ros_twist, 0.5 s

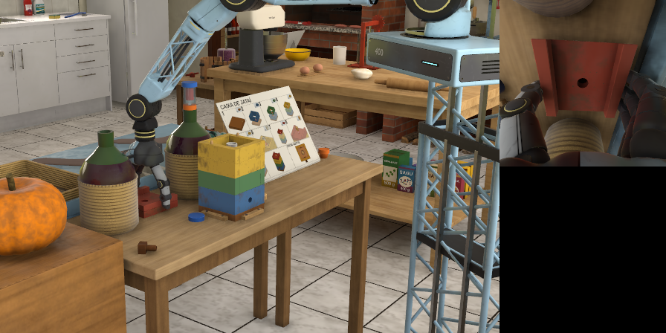R 626 -591 34, 0 -1 -100, 48 -88 1, 135, tips 0 -80 177, 30 78 179, 0 78 179, -30 78 179. Base. Camera 1169 1483 752, -38 -88 -28, -92 39 1

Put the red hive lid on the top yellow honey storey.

twist: {linear: {x: 0.001, y: 0.001, z: 0.101}, angular: {x: 0.00, y: -0.01, z: 0.11}}
gripper: {position: 0.120}
thumb: {thumb_x: 0.000, thumb_y: 0.004, thumb_z: -0.003}
index: {index_x: 0.000, index_y: -0.005, index_z: -0.002}
middle: {middle_x: 0.000, middle_y: -0.005, middle_z: -0.002}
ring: {ring_x: 0.000, ring_y: -0.005, ring_z: -0.002}
cmd_vel: {linear: {x: 0.000, y: 0.000}, angular: {z: 0.000}}
